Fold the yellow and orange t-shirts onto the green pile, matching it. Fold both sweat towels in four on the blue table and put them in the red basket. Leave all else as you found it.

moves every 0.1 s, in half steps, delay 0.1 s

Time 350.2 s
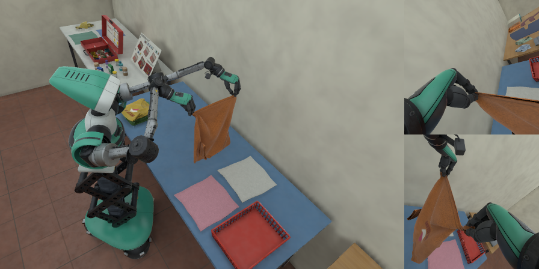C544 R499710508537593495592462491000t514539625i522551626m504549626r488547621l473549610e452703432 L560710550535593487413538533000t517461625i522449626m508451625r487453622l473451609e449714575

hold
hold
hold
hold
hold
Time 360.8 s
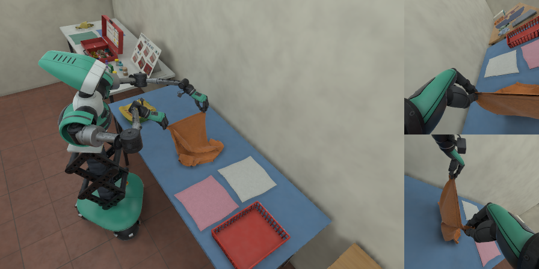C544 R460775548534594501594466503000t514539625i522550626m504549626r488547621l473549610e429724462 L521775589531594485416535542000t517461625i522449626m508451625r487453622l473451609e410754638

R520500470 L520498472 B490515500
R520498472 L519500474 B491514499
R519498474 L521498477500498500500 B491514499
R519500476 L521500475 B491514500
R519500474 L519500474 B491514500
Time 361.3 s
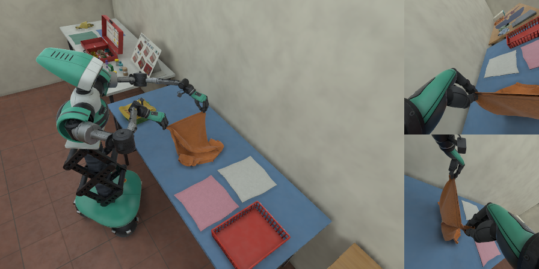C544 R460775547534594501594466503000t514539625i522550626m504549626r488547621l473549610e420725462 L521775589531594485416534541000t517461625i522449626m508451625r487453622l473451609e409753638

R516498477 L516498477 B492512500
R516498477 L516498477 B492512500
R516500477e489496480 L516500477 B492512500
R514500477e487494478 L516500479 B493511500
R513498481 L515498483 B493510500
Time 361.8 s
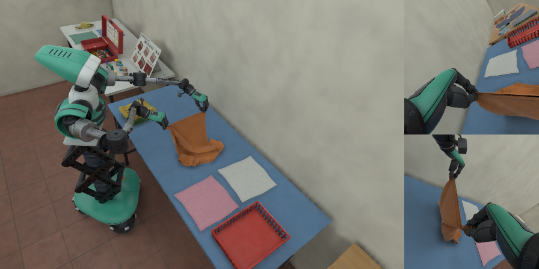C544 R460775548534594501594466503000t514539625i522550626m504549626r488547621l473549610e413724462 L521775589531594485415534541000t517461625i522449626m508451625r487453622l473451609e409751637

R513500481 L515498481 B493510500
R513500483 L513498481 B494510499
R510498484 L512498485 B495509500
R512498485 L512500485 B495508500
R512500487 L511500489 B495507500
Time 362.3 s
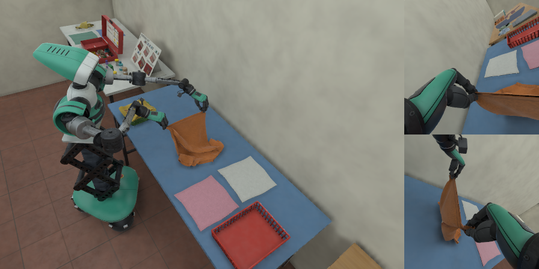C544 R461775548534594501594466503000t514539625i522550626m504549626r488547621l473549610e407725463 L521775589531594485415534541000t517461625i522449626m508451625r487453622l473451609e408750635

R507500487 L508496486 B496506500
R506498487 L507498489 B496506500
R507498489 L507500489 B496505500
R506500493500498500500 L506500493 B497504500
R503500495 L505498495 B498503500
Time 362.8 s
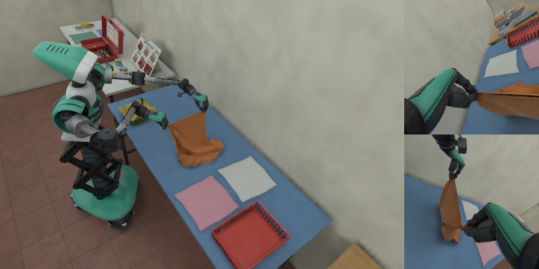C544 R460775548534594501594466503000t514539625i522550626m504549626r488547621l473549610e404725463 L521775589531594485416534541000t517461625i522449626m508451625r487453622l473451609e407748634

R502500492 B498503500
L503500495
R501498498
hold
hold
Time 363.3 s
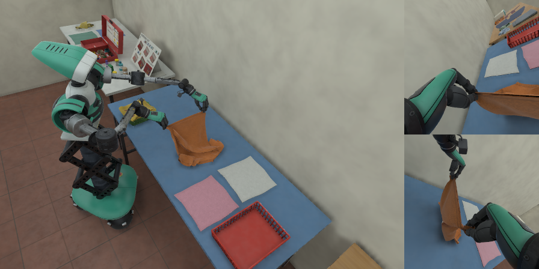C544 R460775548534594501594466504000t514539625i522550626m504549626r488547621l473549610e402726463 L521775589531594485416534541000t517461625i522449626m508451625r487453622l473451609e407748633

hold
hold
hold
hold
R493498511 L493498511
R486496521 L486496521501500498500
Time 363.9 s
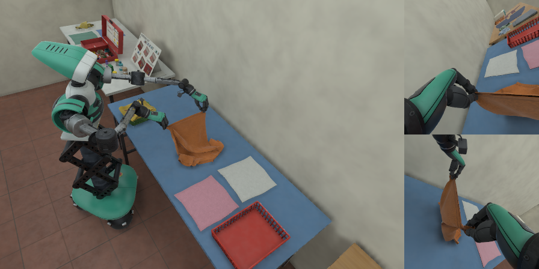C544 R460775548534594501594466503000t514539625i522550626m504549626r488547621l473549610e403726464 L521775589531594485416534541000t517461625i522449626m508451625r487453622l473451609e407748634

R482496530 L481496532
R479496534499500498500 L481496534
R479496534 L481496534498500499500
R479496534501500498500 L481498534
R478498536 L478498538
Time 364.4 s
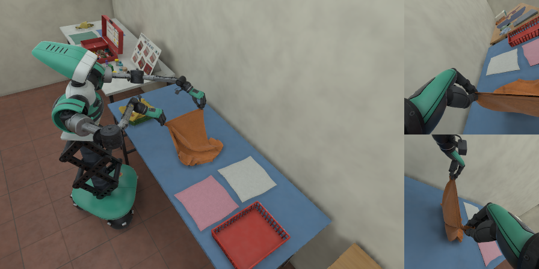C544 R455774556536593501593464503000t514539625i522550626m504549626r488547621l473549610e407725470 L516774597532593485416536541000t517461625i522449626m508451625r487453622l473451609e403752644

R477498539e519494536 L477496539499500498500
R475498541501500498500e519492544 L476498543
R474498543e519492546 L476500545
R474498543501500498500 L474498545500502500500
R476500543 L474500543
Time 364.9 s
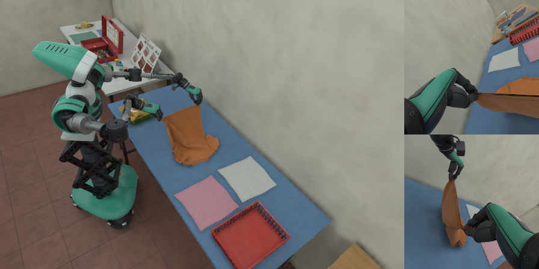C544 R449774568537593501593463503000t514539625i522550626m504549626r488547621l473549610e412724481 L509774609534593484417537541000t517461625i522449626m508451625r487453622l473451609e396754655

R476502543 L476502543498502499500
R476506543498502499500 L478506544
R477510541 L479508542500502500500
R477512539500502500500 L479512540500504500500
R480514536 L480514538
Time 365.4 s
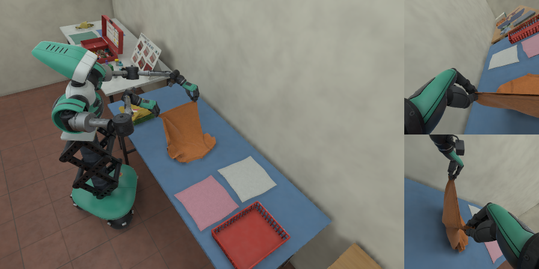C544 R443776579537593500593463502000t514539625i522550626m504549626r488547621l473549610e416726494 L504776620534593483417538542000t517461625i522449626m508451625r487453622l473451609e390756662

R483514533500502500500e507504543 L483516535500502500500
R484516531500502500500e506504541 L484516531500502500500
R484516529e504510540 L486518531
R485516527e503514536 L486516529500502500500
R488516524500502500500e502510532 L487514526e486498515
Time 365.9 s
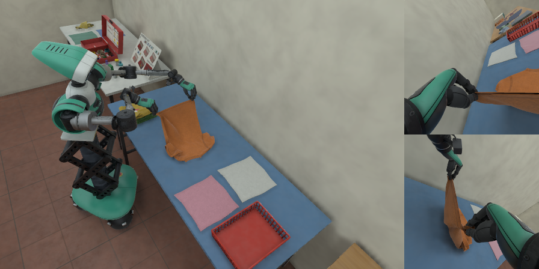C544 R440780586537593500593463501000t514539625i522550626m504549626r488547621l473549610e417728504 L501780627534593483418538543000t517461625i522449626m508451625r487453622l473451609e385758667

R492510514 L492510514
hold
hold
hold
hold
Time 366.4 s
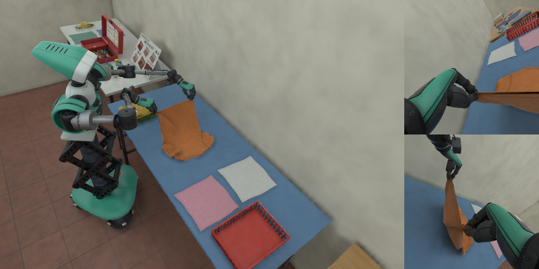C544 R439781588537593500593463500000t514539625i522550626m504549626r488547621l473549610e417729507 L500781629533593483418538543000t517461625i522449626m508451625r487453622l473451609e383758668

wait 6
R498500501 L498500501
R492510508499498502500 L494508509500502500500
R485518517501496504500 L487518517
R484524523501496504500 L485526525501502502500
R484526523499496504500 L483528525501502502500
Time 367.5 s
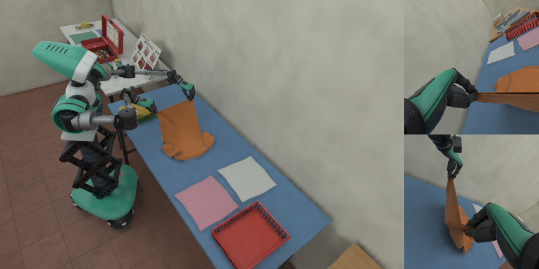C544 R437784590536593501593464501000t514539625i522550626m504549626r488547621l473549610e417731509 L498784631533593482418538544000t517461625i522449626m508451625r487453622l473451609e381759670

R482528522499496504500 L483528525501502502500
R482530522500496506500 L481530524501502502500
R482532522500496506500 L483530525
R481534524500496506500e498514524 L481534524499504502500
R479536525500496506500e497514526 L481536526501504502500
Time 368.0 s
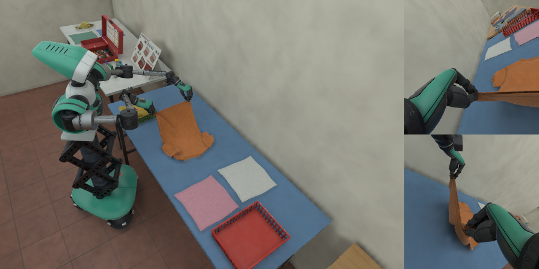C544 R433792596531595501595469504000t514539625i522550626m504549626r488547621l473549610e417736515 L494792637531593483418536546000t517461625i522449626m508451625r487453622l473451609e377761672

R478538527500496506500e495520526 L480540528
R478542527500494508500e496524524 L482542528501504502500
R481542526500494508500 L482542528
R481548526500494508500e493540519 L480548528501504502500
R480546528500494506500e490554516 L480546528501504502500
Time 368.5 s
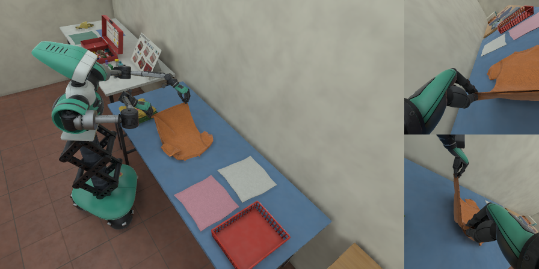C544 R428803603525597502596475508000t514539625i522550626m504549626r488547621l473549610e416742521 L488803644529594483419534548000t517461625i522449626m508451625r487453622l473451609e372764674

R480548528500494506500e486562513 L481548526501506502500
R481550526500494506500e485564510 L481552524501506502500
R481548524500494506500e483560510 L483548525501506502500
R481548524500494506500e481560509 L483548525
R483546525498494506500e477558510 L483546525501504502500
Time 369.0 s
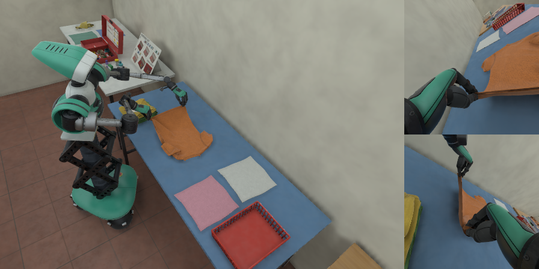C544 R423815610520598503597480513000t514539625i522550626m504549626r488547621l473549610e412758525 L484815651526595483421531552000t517461625i522449626m508451625r487453622l473451609e370768673

R484546523498496506500e475556510 L484546523501504502500
R484542521500498506500e473552509 L484542521501504502500
R486540521500500506500e471552509 L485542519501502502500
R489538520500500506500e468550510 L487538519503502503500
R487538517500500506500e468546510 L489538518503502503500
